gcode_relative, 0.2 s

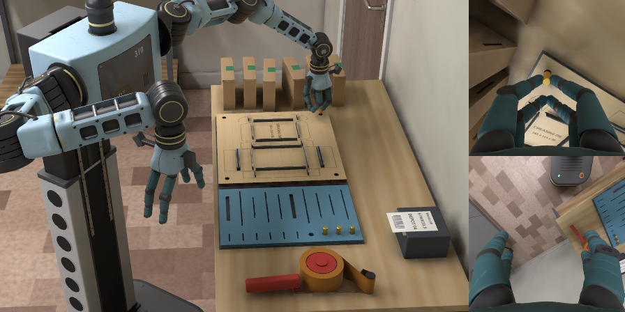R 437 -254 1168, 0 0 -100, 0 100 0, 112, tips 19 -66 131, 19 66 131, -19 66 131, -19 -66 131. L 300 687 850, 0 0 -100, 90 -43 0, 6, tips 19 11 131, 19 -12 132, -19 -6 130, -19 5 130. Base. Camera 1151 -1137 2056, -44 69 -57, 85 53 -2

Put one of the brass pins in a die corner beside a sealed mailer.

T2 G91 G1 X0.0 Y-0.2 Z0.8 A0.0 B0.0 C0.0 S0.0
